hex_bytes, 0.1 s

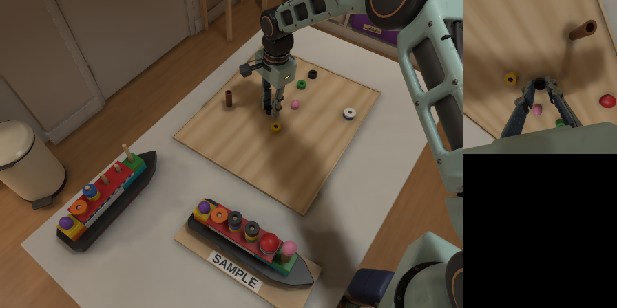R 96 735 650, 0 100 0, -58 0 82, 27. Base. Camera 767, -2 83 55, 100 2 0

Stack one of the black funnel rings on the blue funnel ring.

8008007D4800800800E6E800800800
